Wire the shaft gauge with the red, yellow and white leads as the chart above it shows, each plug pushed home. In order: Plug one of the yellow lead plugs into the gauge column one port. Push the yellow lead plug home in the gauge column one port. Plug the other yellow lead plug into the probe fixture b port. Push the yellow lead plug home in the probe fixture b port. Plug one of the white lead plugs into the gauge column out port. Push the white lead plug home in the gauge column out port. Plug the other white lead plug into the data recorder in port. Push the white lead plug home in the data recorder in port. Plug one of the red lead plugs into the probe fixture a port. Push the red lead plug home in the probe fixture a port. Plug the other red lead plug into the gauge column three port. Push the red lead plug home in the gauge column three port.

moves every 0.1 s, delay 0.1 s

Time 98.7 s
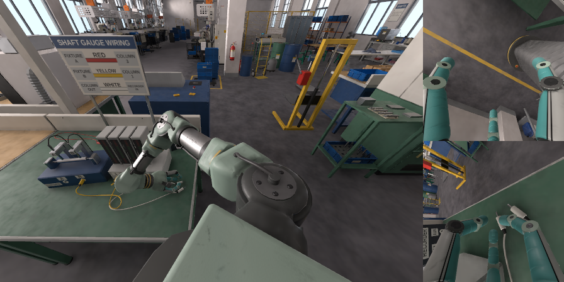C541 R459656354561564547449577461024t500480647i517510647m483510647e470569348 L376574198500600500550500586142t500582647i571459647m429459647e398531133 E440540

R502510501
R501507500t500505500i497498500m504498500
R501505499i496497500m505497500
R500503499t500505500
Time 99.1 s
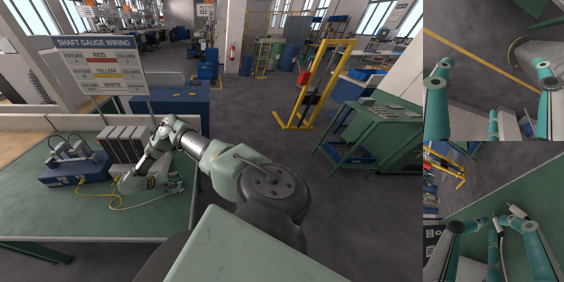C541 R459659355561564547449577461020t500482647i516509646m484508647e471572348 L376574198500600500550500586142t500582647i571459647m429459647e398531133 E440540

Rt500505500i496498500m505498500
R500502499t500505500i496499500m505499500
Rt500501499i498501499m502501499
Rt500503498i494499497m506499497
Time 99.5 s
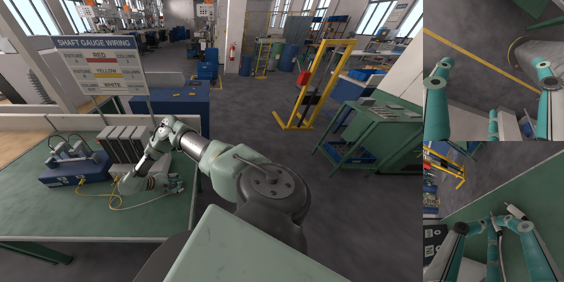C541 R459660355561564547449577461010t500488647i514505647m488505647e470573348 L376574198500600500550500586142t500582647i571459647m429459647e398531133 E440540

hold
Rt500504498i493499497m507499497
hold
hold
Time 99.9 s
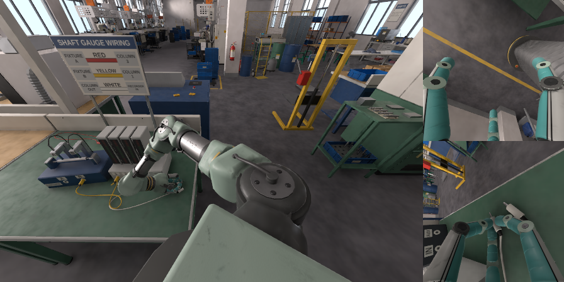C541 R459660355561564547449577461007t500490645i513504645m489504646e470574347 L376574198500600500550500586142t500582647i571459647m429459647e398531133 E440540

R501497500
R501493500
R501485500
R501479501
R501481500
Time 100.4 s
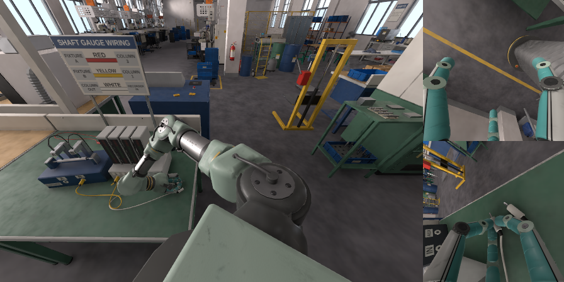C541 R459659355561564547449577460006t500492644i513504645m489504646e470572347 L376574198500600500550500586142t500582647i571459647m429459647e398531133 E440540

R502487500
hold
hold
hold
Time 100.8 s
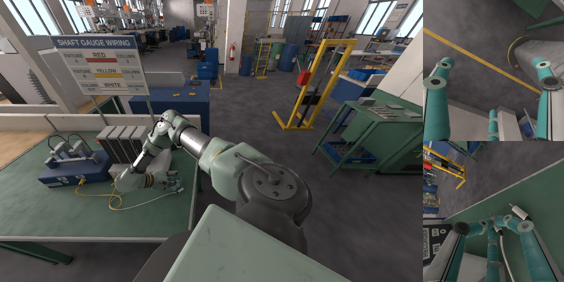C541 R459654355560564547449577460006t500492644i513504645m489504646e471569348 L376574198500600500550500586142t500582647i571459647m429459647e398531133 E440540

hold
R499495494500495500500
R496491487500489500500e496497497
R491487479499481501500
R487485474499475501500
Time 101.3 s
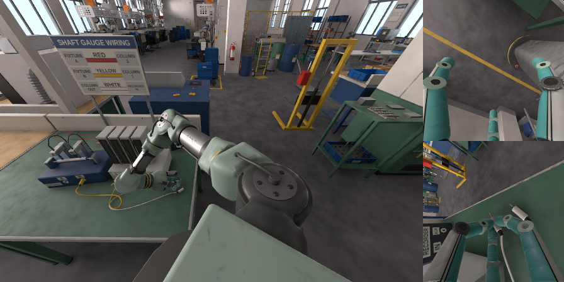C541 R458654353559564549451577459006t500492644i513504645m489504646e470568348 L376574198500600500550500586142t500582647i571459647m429459647e398531133 E440540

R483486475499471501500
R480489477499469501500
R479492483499468501500
R478495487499468500500
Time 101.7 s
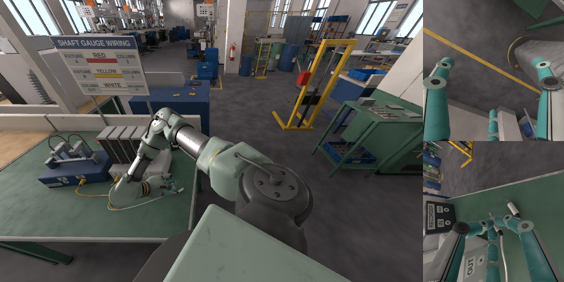C541 R453650347543565562463576446006t500492644i513504645m489504646e467566346 L376574198500600500550500586142t500582647i571459647m429459647e398532133 E440540

R477497492499468500500
R476499495499468500500e506512503
R475501500499467501500
R475502503499468501500
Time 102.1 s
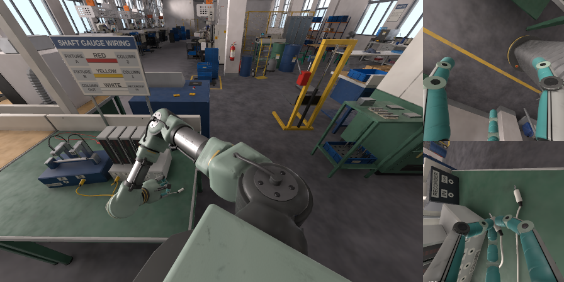C541 R445649344521566572483575436006t500492644i513504645m489504646e466566345 L376574198500600500550500586142t500582647i571459647m429459647e398532133 E440540

R476502507500470501500
R479503508500474501500
R483502508500479501500
R488502507499483500500
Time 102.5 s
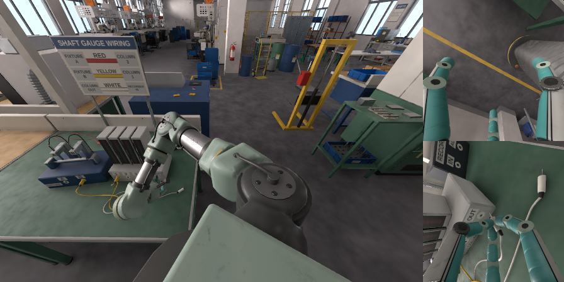C541 R438650345499567575501575433006t500492644i513504645m489504646e472571349 L376574198500600500550500586142t500582647i571459647m429459647e398532133 E440540

R493500505
R497500503500494500500
hold
R501499500500499501500
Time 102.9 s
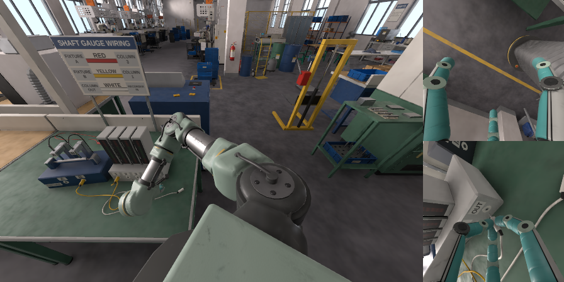C541 R433651347487567573513574434006t500492644i513504645m489504646e476573351 L376574198500600500550500586142t500582647i571459647m429459647e397532133 E440540

hold
hold
hold
R501499500
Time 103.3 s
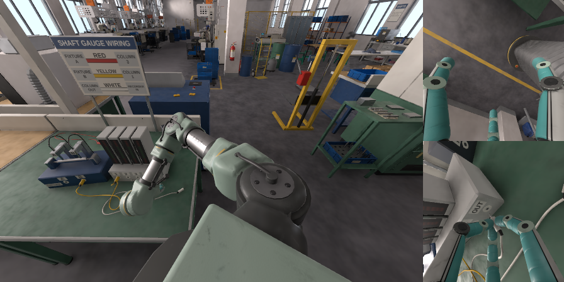C541 R433651347485567573513574434006t500492644i513504645m489504646e476573351 L376574198500600500550500586142t500582647i571459647m429459647e397532133 E440540

R501500499
hold
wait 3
R502499503
R502499505
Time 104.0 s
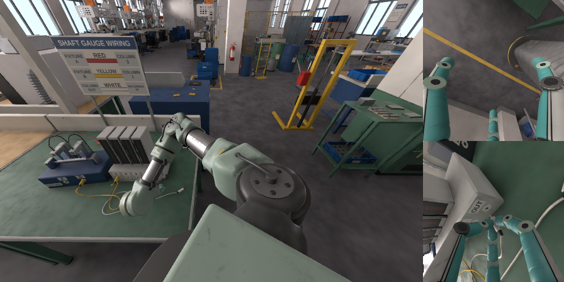C541 R433652347485567573513574434006t500492644i513504645m489504646e476573351 L376574198500600500550500586142t500582647i571459647m429459647e398532133 E440540

R502499507
R502499507501500500500
R501500507
R500501507
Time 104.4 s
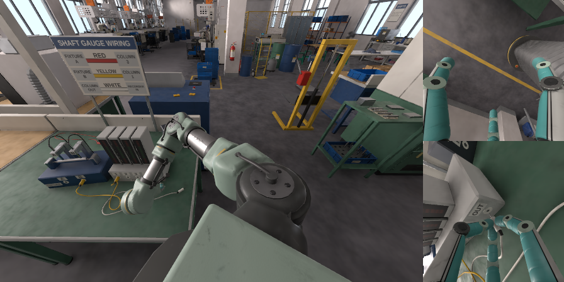C541 R433652349485567573513575435006t500492644i513504645m489504646e477573352 L376574198500600500550500586142t500582647i571459647m429459647e397532133 E440540

R500500506
R500499506
R501498505
R501498505
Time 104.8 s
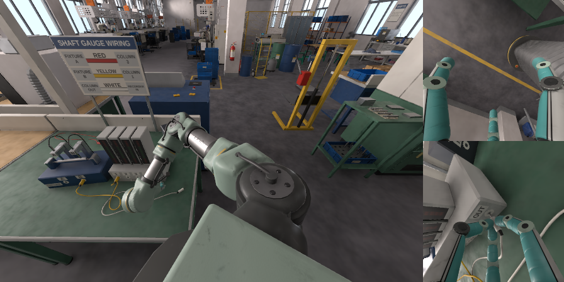C541 R433652350485566573513575435006t500492644i513504645m489504646e478573352 L376574198500600500550500586142t500582647i571459647m429459647e398532133 E440540

hold
hold
R501499502i494499498
hold
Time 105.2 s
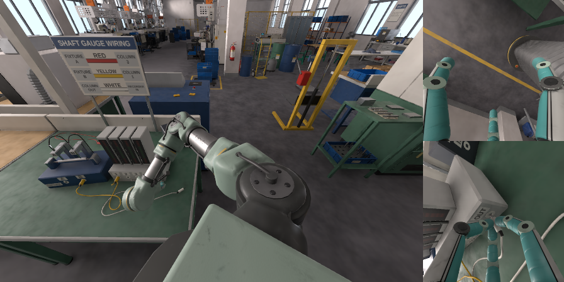C541 R433652351485566573513575435006t500492644i512505645m489504646e478573353 L376574198500600500550500586142t500582647i571459647m429459647e397532133 E440540

hold
hold
hold
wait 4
Rt500497501i497500499m503501499
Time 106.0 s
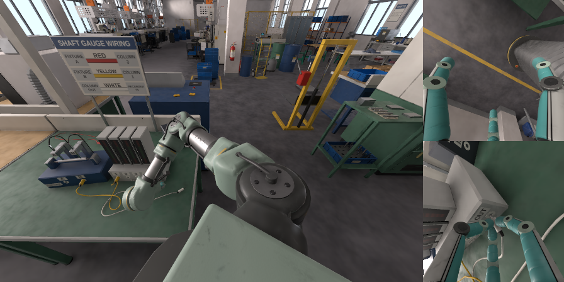C541 R433652352485566573513575435006t500492644i512506646m489504646e479573353 L375575198500600500550500586142t500582647i571459647m429459647e397532133 E440540

R502499500t500492502i501502500m498503500
Rt500490503i504503501m495505501
Rt500492502i504503501m495505501
Ri504503501
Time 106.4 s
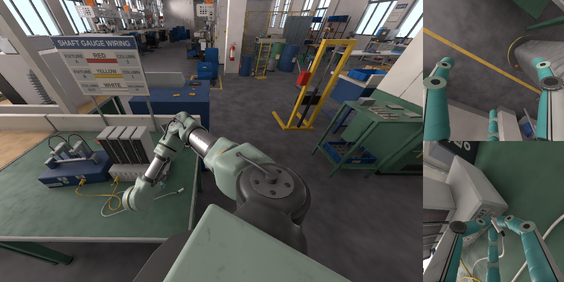C541 R433652352485566573513575435016t500484646i514508646m486507646e479573353 L376574198500600500550500586142t500582647i571459647m429459647e397532133 E440540

Ri502501500
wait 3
R501498500
hold
R501499500501502501500
R501504498507507501500
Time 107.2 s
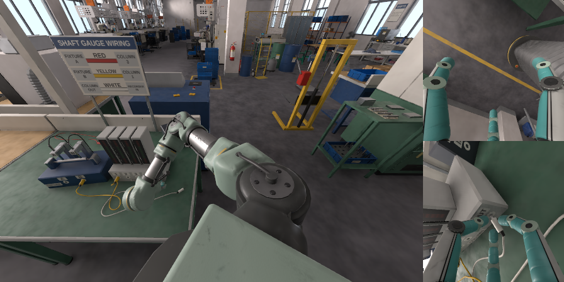C541 R433652351485566573513575435022t500481647i516509646m483510647e479573353 L376574198500600500550500586142t500582647i571459647m429459647e398532133 E440540

R501509495514513502500
R501513493519516502500
R500512492520516502500
R500508494515512501500
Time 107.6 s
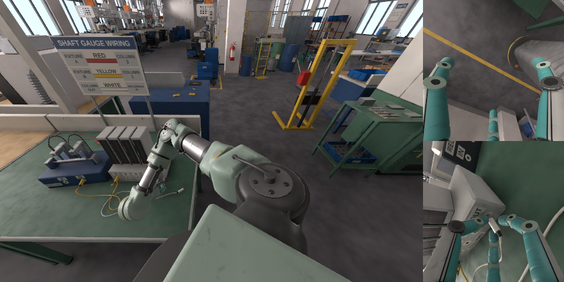C541 R433654351494556582505583444022t500481647i517509646m483510647e472577347 L375574198500600500550500586142t500582647i571459647m429459647e397532133 E440540

hold
hold
Rt500501499i496498500m504497499
Rt500505498i496498498m505497498
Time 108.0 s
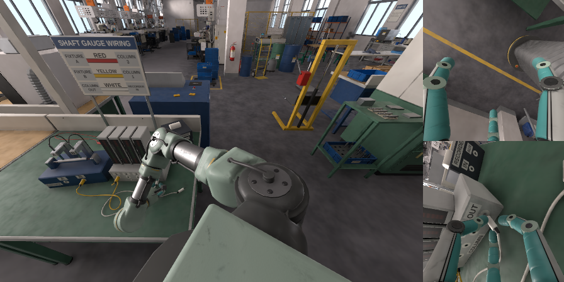C541 R433656350500547588500588453023t500481647i516509646m483510647e464580340 L376575198500600500550500586142t500582647i571459647m429459647e398532133 E440540

Rt500507497i493496497m508495496
Rt500507498
hold
Rt500505498i496498498m504498498
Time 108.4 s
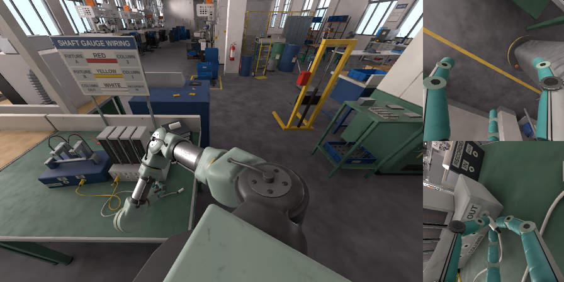C541 R433656350500547588500588453013t500484646i512507645m488507645e464581340 L376574198500600500550500586142t500582647i571459647m429459647e398532133 E440540

Rt500507497i495497497m506497497
R501498500t500508497i494497497m507496497
Rt500508496i493496496m508496496
R501496500t500509496i492496496m509495495
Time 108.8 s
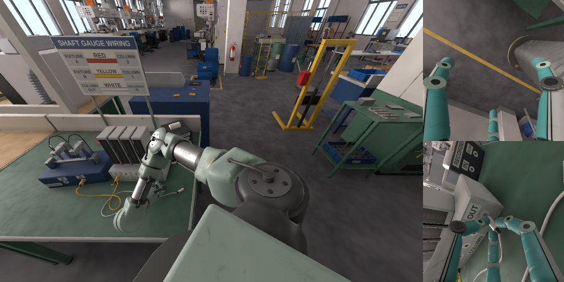C541 R433655350500547588500588453012t500485646i511506644m489506645e464580340 L376574198500600500550500586142t500582647i571459647m429459647e398532133 E440540

R501494500t500509496i491495496m510494495
R502494500t500509496i490495495m511494494
R502494501t500509496i489494494m512493493
Rt500509496i488494493m513493492
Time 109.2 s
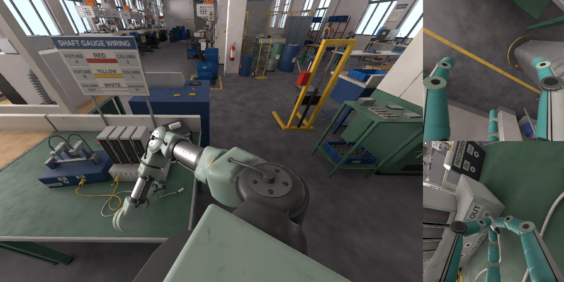C541 R433654350500547588500588453009t500487645i511506644m489506645e464579340 L376575198500600500550500586142t500582647i571459647m429459647e398532133 E440540

Ri487493492m514492491
Rt500509495i485493491m515492490
Rt500510495m516491490
Rt500511494i483492490m517491489
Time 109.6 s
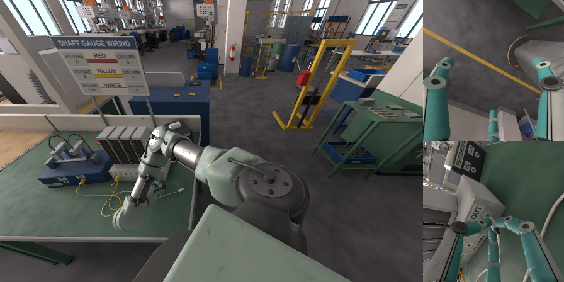C541 R433654350500547588500588453008t500488645i511506644m490506644e464579340 L376574198500600500550500586142t500582647i571459647m429459647e398532133 E440540

Ri482492489m518491489
Rt500512493i481491488m519490487
hold
R501498501t500513493i480491487m521489486
R501498504t500514492i479490485m522489485
R501498508
R502499512
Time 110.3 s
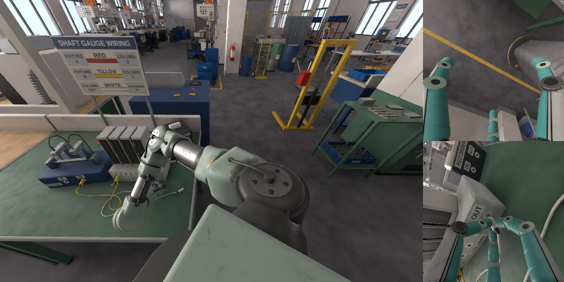C541 R433654350500547588500588453007t500489644i510506644m490506644e464579340 L376574198500600500550500586142t500582647i571459647m429459647e398532133 E440540

R502499514
R502500514i478491485m523489484
R502500514
R502501514
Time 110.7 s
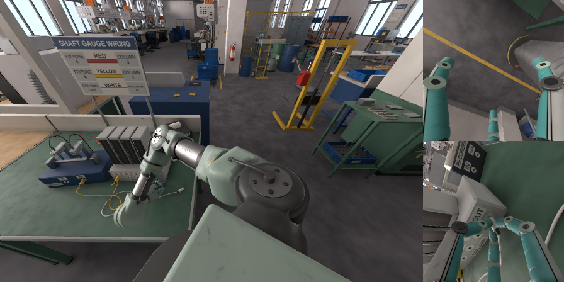C541 R433654353500548588500588452007t500490643i510507644m490507644e466579342 L376575198500600500550500586142t500582647i571459647m429459647e398532133 E440540

R502502512
Rt500511494m522487484
R502502509
R502501505t500513492i480487486m520486485
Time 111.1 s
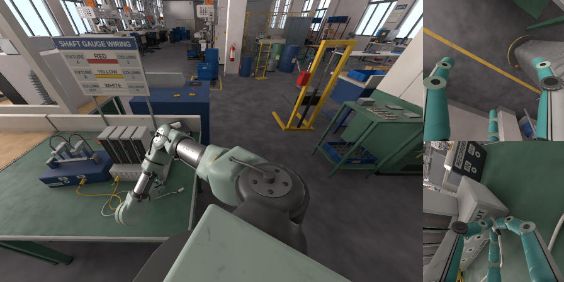C541 R433654354500548588500588452007t500491643i510507643m490507644e467579344 L376575198500600500550500586142t500582647i571459647m429459647e397532134 E440540

R502501500t500509495i485491491m515490490
R502500498t500503499i495497498m505497498
R502500498t500499500i500501500m500501500
R502499498t500499500i501502500m499502500
